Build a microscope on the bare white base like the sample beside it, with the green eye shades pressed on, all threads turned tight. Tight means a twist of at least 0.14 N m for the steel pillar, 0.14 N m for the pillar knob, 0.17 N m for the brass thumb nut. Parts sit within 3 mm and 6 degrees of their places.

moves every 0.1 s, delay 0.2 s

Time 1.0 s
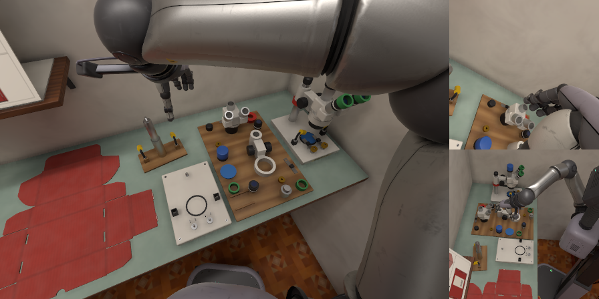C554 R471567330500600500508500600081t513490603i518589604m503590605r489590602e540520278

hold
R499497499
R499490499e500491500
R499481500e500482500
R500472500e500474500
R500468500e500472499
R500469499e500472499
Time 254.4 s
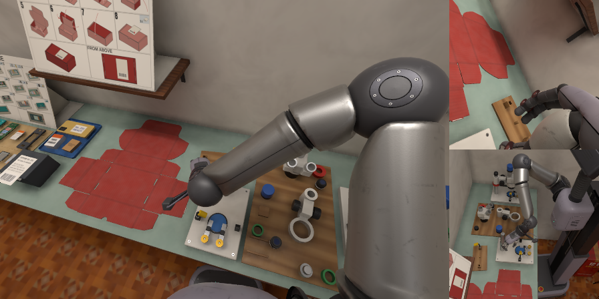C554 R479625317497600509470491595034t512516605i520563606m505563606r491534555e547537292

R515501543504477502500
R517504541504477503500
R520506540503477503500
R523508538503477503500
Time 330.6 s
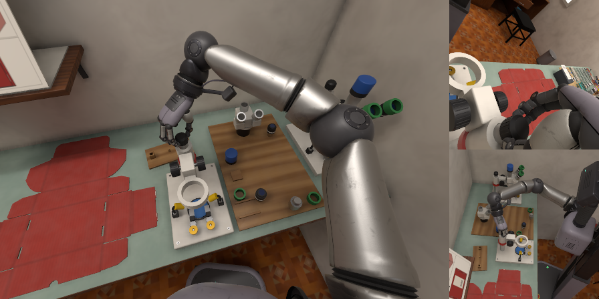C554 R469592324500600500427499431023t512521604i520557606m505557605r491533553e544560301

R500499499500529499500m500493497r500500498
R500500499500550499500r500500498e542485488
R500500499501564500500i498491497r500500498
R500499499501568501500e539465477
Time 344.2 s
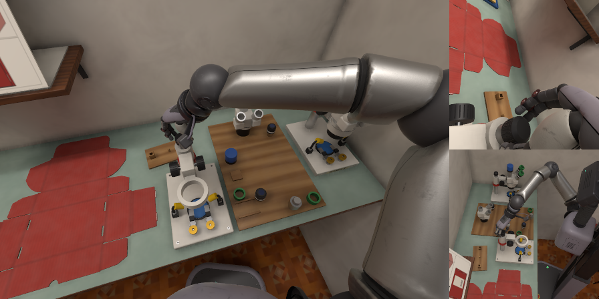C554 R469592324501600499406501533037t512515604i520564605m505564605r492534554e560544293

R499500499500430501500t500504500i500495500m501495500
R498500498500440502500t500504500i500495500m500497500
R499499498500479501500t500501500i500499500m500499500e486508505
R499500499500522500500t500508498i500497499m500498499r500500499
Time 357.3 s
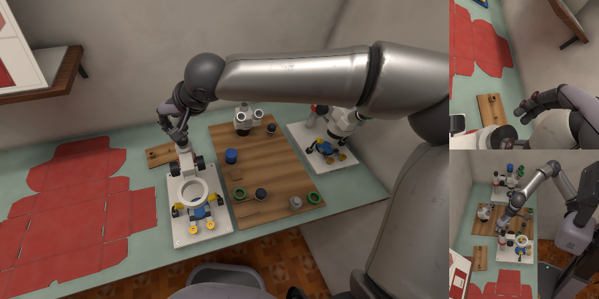C554 R468587324499600500417499555037t512514604i520565606m505564605r491534555e558532286

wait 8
R500500500
hold
hold
R499497500
R499495500
hold
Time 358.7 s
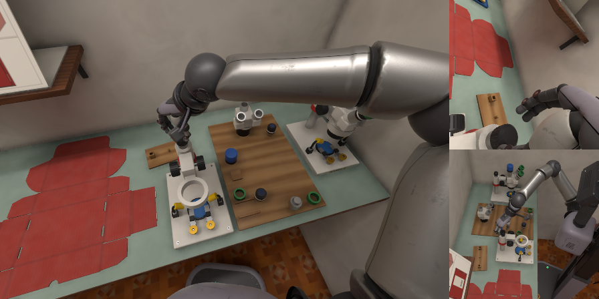C554 R468587324499600500417499555041t513512604i519566606m505566605r491534555e558532286

R499497499
hold
hold
hold
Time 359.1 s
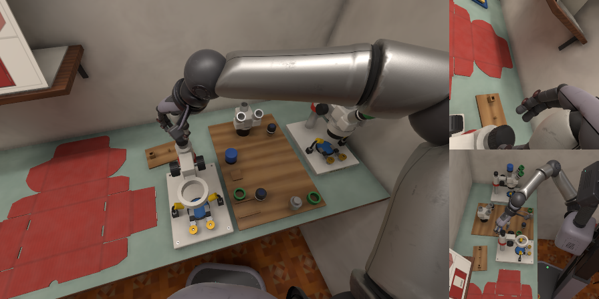C554 R468585324499600500417499555041t513512604i519566606m505566605r491534555e558532286

Ri500501500
Rt500495501i500506501m500504500r500499505
Rt500487501i499515501m499512501r500501521
Rt500481499i498519499m499519500r498523543
Rt500482498i498516497m498519499r498546542
Rm499513499r498554525
Rr500534506
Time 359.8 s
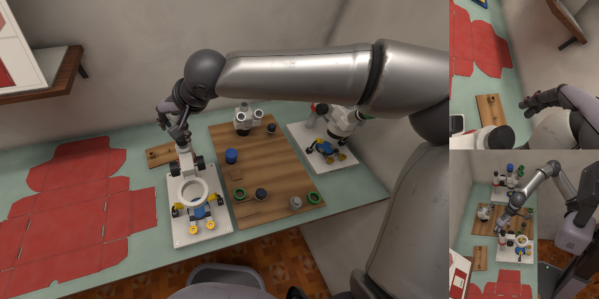C554 R468585324499600500417499555071t513498605i518583606m504580606r490541588e558532286

Rr500518498
hold
R502495502500501500500
R505485506500504500500
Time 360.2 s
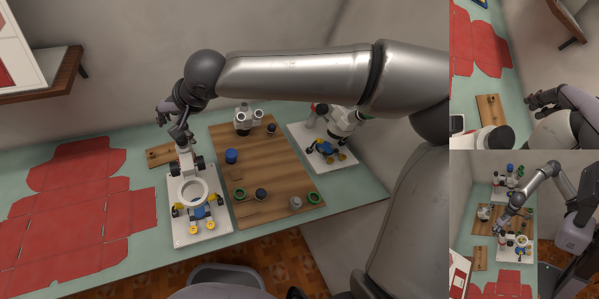C554 R468585324499600500417499555081t513489603i517589604m503590605r489587603e558532286

R514480516500507500500
R524482528500510500500
R534490539500513500500
R540498546500514499500e513509501
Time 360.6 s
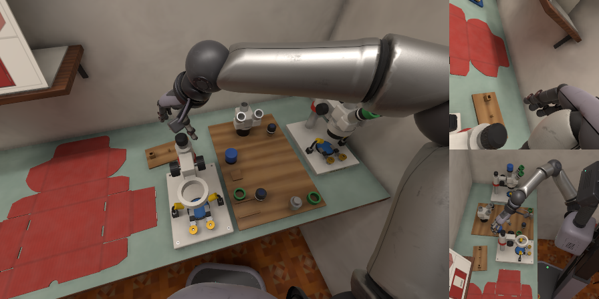C554 R471581328499600500420499560081t513489603i517589604m503590605r489590602e559531285

R543506549500515499500e512513504
R543511550500515499500
R543515550500515500500
R543517549501515499500
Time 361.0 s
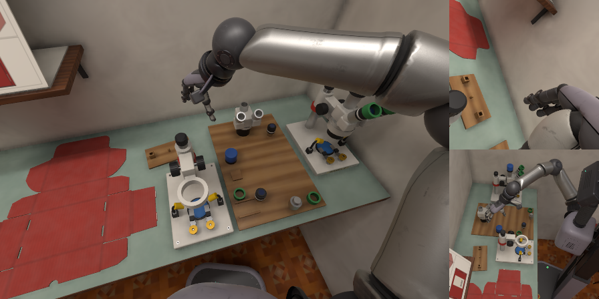C554 R484581343499600500431500572081t513489603i517589604m503590605r489590602e563535285

R542520548501515499500
R541523547501515499500e501518511
R540527546500515500500
R538532544500515500500
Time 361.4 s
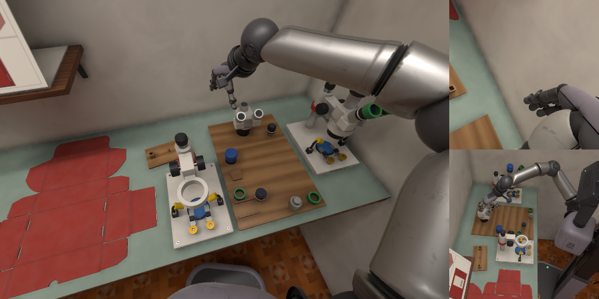C554 R499587360500600500444500583081t513489603i517589604m503590605r489590602e564540288

R532535537500513499500
R523537526501512499500
R514530515501509499500
R506518507
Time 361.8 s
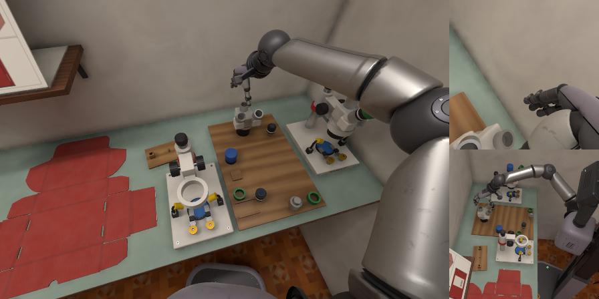C554 R511598375500600499459500591081t513489603i517589604m503590605r489590602e562547293

hold
hold
hold
hold
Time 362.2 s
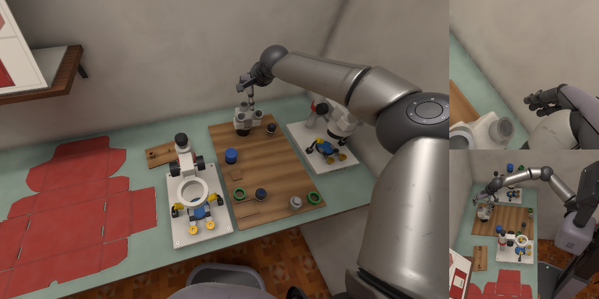C554 R514604378500600500465500594081t513489603i517589604m503590605r489590602e562548294

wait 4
R499512498
R498527498
R498538498e501516506
R498540499
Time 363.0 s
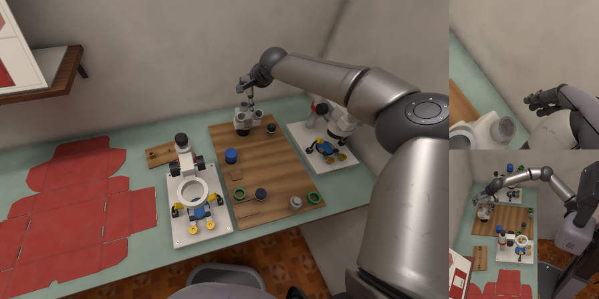C554 R514608378500600500465500594081t513489603i517589604m503590605r489590602e562549294

R499533499
R500524499
R499513499
R499506499
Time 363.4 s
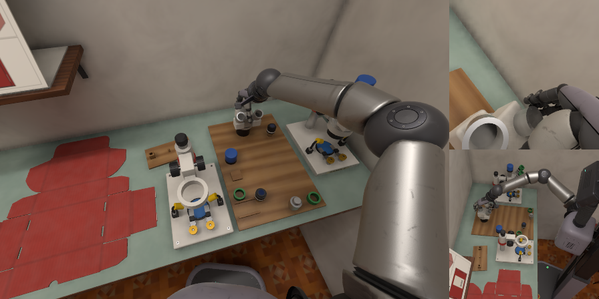C554 R513620377500600500465500594081t513489603i517589604m503590605r489590602e562554296

hold
Rt500504501i500496501m500496500r500495500
Rt500505501i500495501m500495500r500494500
Rt500507501i500495501
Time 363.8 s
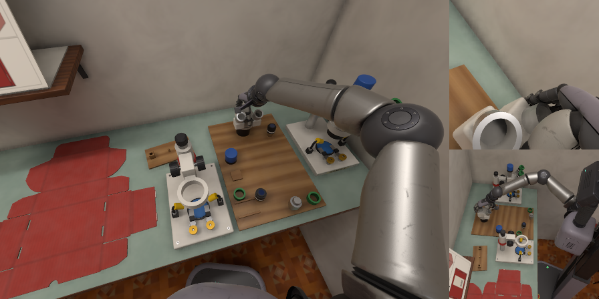C554 R513622377500600500465500594081t513490603i517588605m503589605r489589602e561555296

Rt500507501i500502500m500495500r500494500
Rt500506500m500495500r500494500
Rt499500500m500495500r500494500
Rt500499500m500495500r500494500
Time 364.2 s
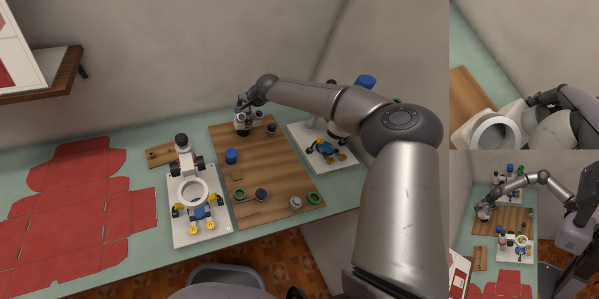C554 R513622377500600500465500594074t513497604i517585606m504582605r489581602e561555296

Rm500495500r500494500
Rm500495500r500494500
Rm500495500r500499500
Rt500507501i500498501m500499500r500502500
Rt500519502i500492502m500497500
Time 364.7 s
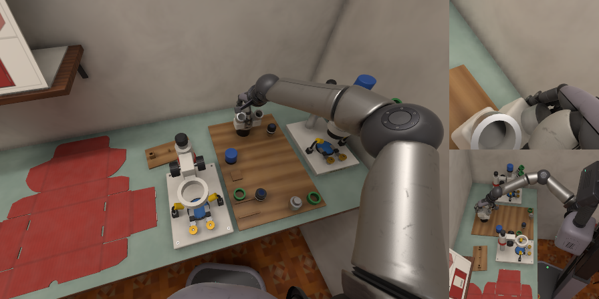C554 R513622377500600500465500594073t513496604i517585605m504577605r489575602e561555296

Rt501530499i500486502m500493499
Rt501530499i500486502m500490499r500499500
Ri500486502m500489499r501496500
Rm500487499r501494500
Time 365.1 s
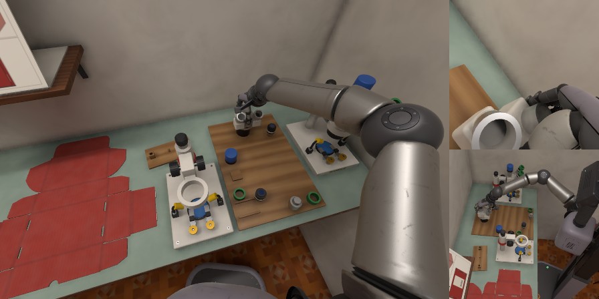C554 R513622377500600500465500594066t513501605i517582606m503578605r489577602e561555296

hold
Rr500496500
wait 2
Re504506500
Re508513500
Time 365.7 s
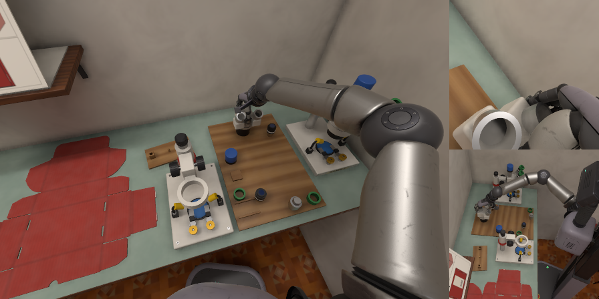C554 R513622377500600500465500594066t513501605i517581606m503578605r489576602e561555296

Re512521500
Re512524500
Re511526500
Re510527499
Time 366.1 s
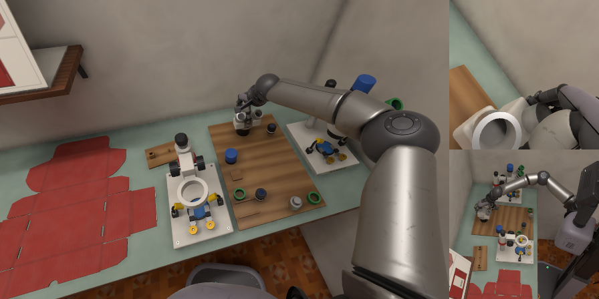C554 R513622377500600500464500593066t513501605i517581606m503577605r489576602e564560296

Re508527499
hold
hold
hold
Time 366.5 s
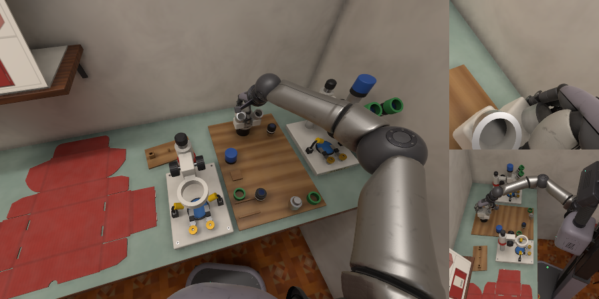C554 R513621377500600500465500594066t513501605i517581606m503577605r489576602e567568296

hold
R499486498t500527498i500488502m501488499r500497501e502499499
R499473495
R499457485
R499447472t499528498r500496500
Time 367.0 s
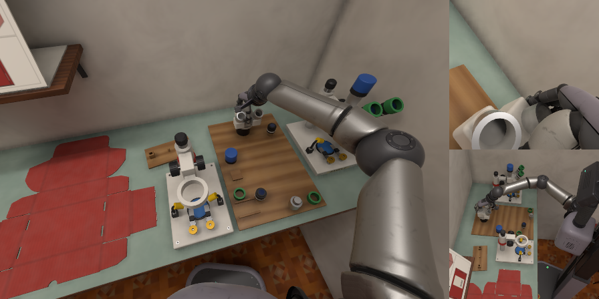C554 R513621377500600499465501594066t513501605i518581606m504577605r489576602e568569296

R498444458501499500500
R496446449e526475478
R492451443e524479478
R488455441
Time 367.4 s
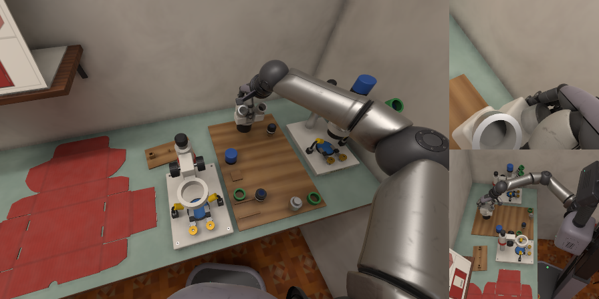C554 R513607370500600501464499593066t513501605i518582606m504577606r489576602e573563292

R485457440
R482459439500499500500
R479461438e507479485
R476463439
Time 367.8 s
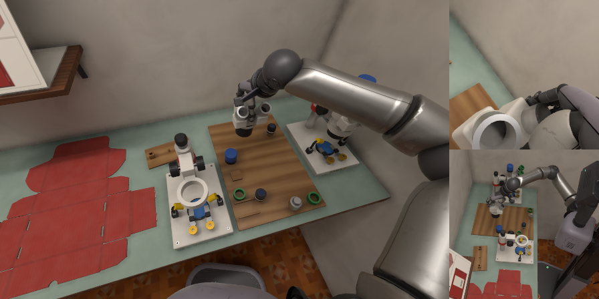C554 R510591348500600501464499593066t513500605i518581607m504577606r489576602e582553283

R472465440
R468467441
R464470441500499500500e484474498
R461474441e478473501
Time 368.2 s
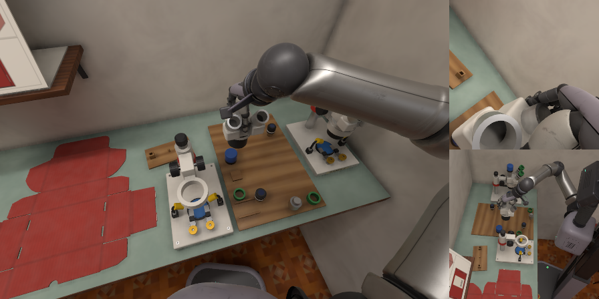C554 R502579328499600502463498593066t512500605i518581607m504577606r489576602e581545280

R457480443e471472504
R455488446t501528499i499488502m500489499e464471506
R456502454
R461514463499499500500
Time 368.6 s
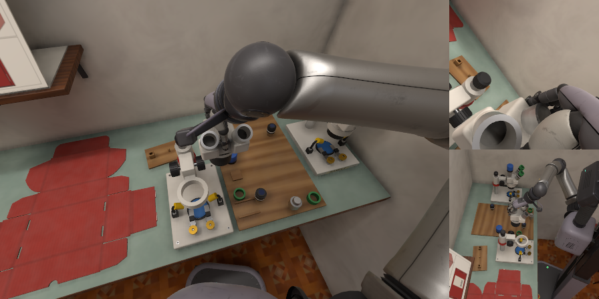C554 R489572309499600502462498593066t512500605i518581607m504577606r489576602e572536281

R473525476
R484529486500499500500t501529498m500490499r500499500
R493521494
R497510497
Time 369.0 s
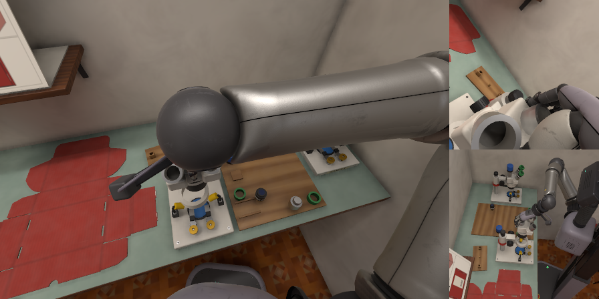C554 R478577297500600502462498592067t513499605i517582606m504576606r489575602e563532283

Rt500529498r500497500
R499498499
hold
Rr501499500
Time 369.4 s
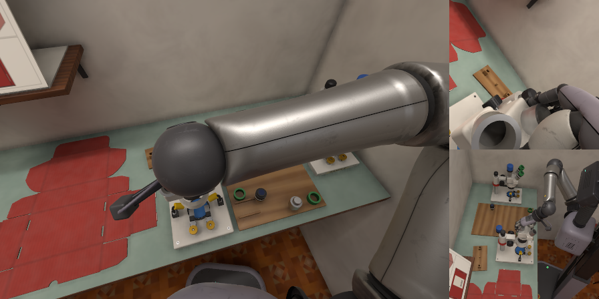C554 R476582296499600502461498592067t513500605i517582606m504576606r489575602e561532284

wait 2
R499498500500501499500r500497500
R499499500
R499500500
R499501499
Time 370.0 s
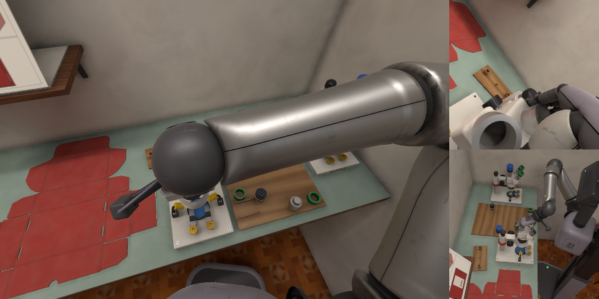C554 R476582296500600502462498592067t513500605i517582606m504576606r489576602e561532284

R499503499e498503504
R500505499
R500506499
R500505499500500499500i500488502r500499500
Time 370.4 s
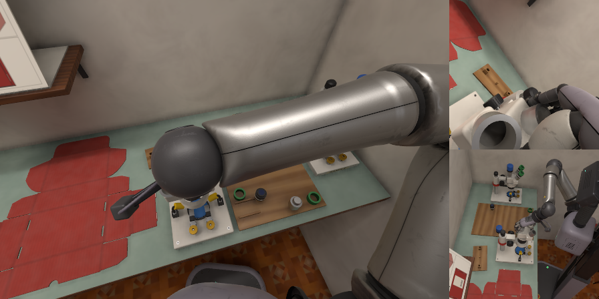C554 R476584297500600502462498593067t513500605i517582606m504576606r489576602e560533285

R499502499
hold
Rr500497500
hold
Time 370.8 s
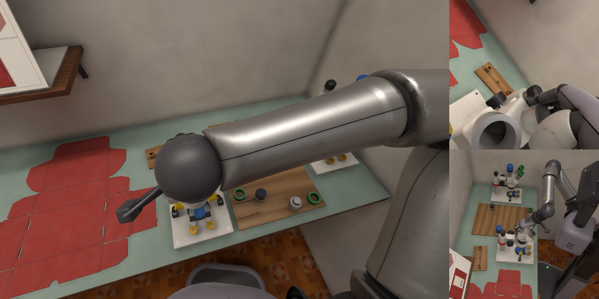C554 R476587296501600502462498592067t513500605i517582606m504576606r489576602e560533286

hold
Rr500499500
R500498499
R500503499
R499508499
R499513499
R499515499t499529498r500497500
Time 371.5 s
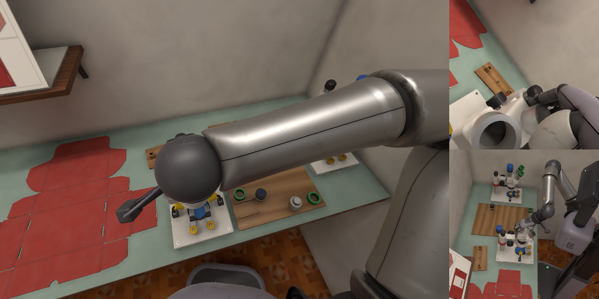C554 R476587297501600502462498593067t513500605i517582606m504576606r489576602e560533286

R499515499
R499515499e497508506
R499513500
R499511500
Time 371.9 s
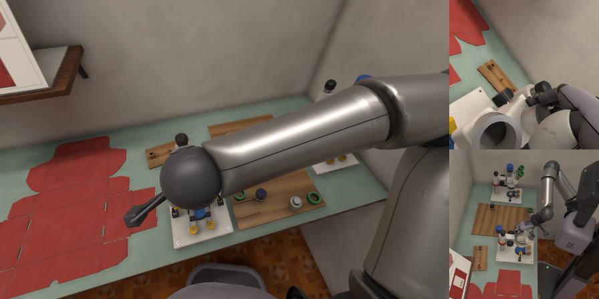C554 R476593297501600502462498593067t512500605i517582606m504576606r489576602e558535288

hold
hold
hold
hold
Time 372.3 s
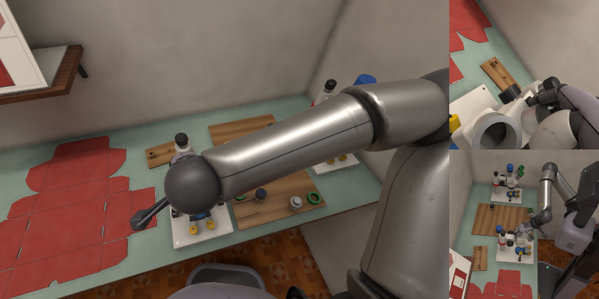C554 R476597297501600502462498593067t512500605i517582606m504576606r489576602e558537289

hold
R500497499
R500498499t501529499r500498500
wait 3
R500499499t500515501i500494501m500495500r500499500
Rt500500499i500501500m500499500r500499500
Rt500499500i500501500m500502500r500502500
Rt500498500i500501500m500503500r500503500
Rt500498501m500504500r500505500
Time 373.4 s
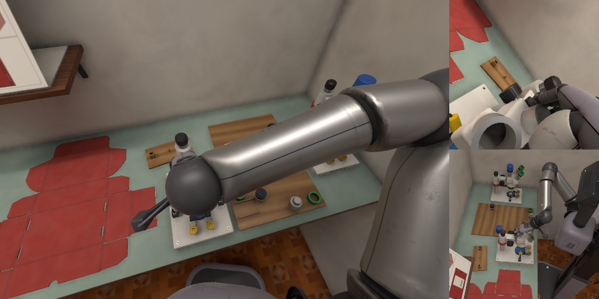C554 R476598297501600502462498593070t512497604i517583606m504577606r489576602e558537289

Rt500495500i500502500m500509500r500509500
Rt500495499i500504499m500509500r500509500
Ri500505498r500508500
Ri500506498m500503499
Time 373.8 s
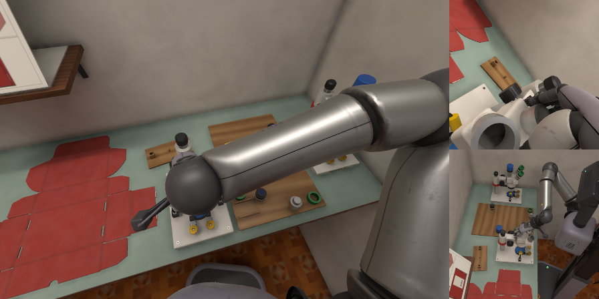C554 R476597297501600502462498593076t512494605i517584606m504582606r489581602e558537289

Rt501499500i500503499
Rr501500500
R499499500
R499494500i500499500
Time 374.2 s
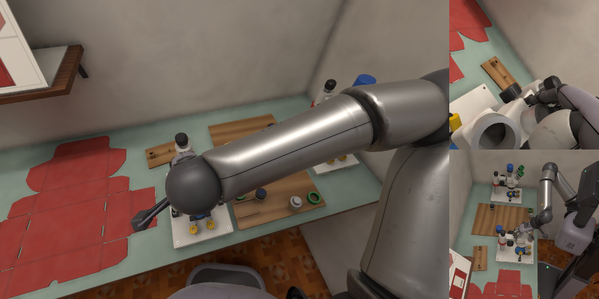C554 R476597297501600502462498593081t513491604i518589604m503588605r489589602e558537289

R499487500
R500477499
R500467499i500501500
R500463499e506490490
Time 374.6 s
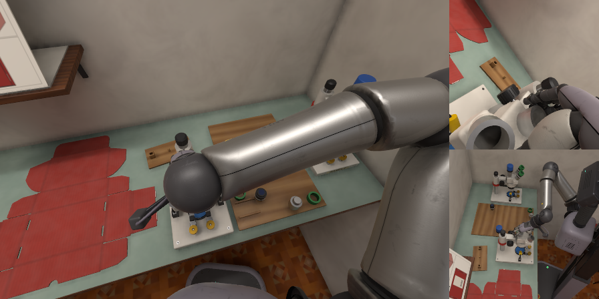C554 R476594297501600502462498593081t513491604i517588604m503589605r490589602e558535288

R499465499
R499474499
hold
hold
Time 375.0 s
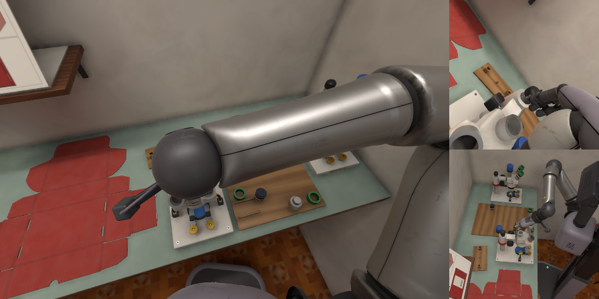C554 R476582297501600502462498593081t513491604i518589604m503589605r490589602e560532285

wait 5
R499500500
hold
hold
hold
Ri501500500r500494501
Rt500499500i502500500m501501500r500468496
Rr501451478
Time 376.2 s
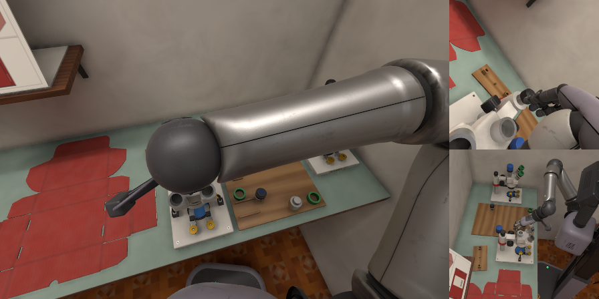C554 R476581297501600502462498593081t513491604i518589604m503589605r490589602e560531284

Ri502501500m502501500r502454458
Rr501475461
hold
Rr501499492
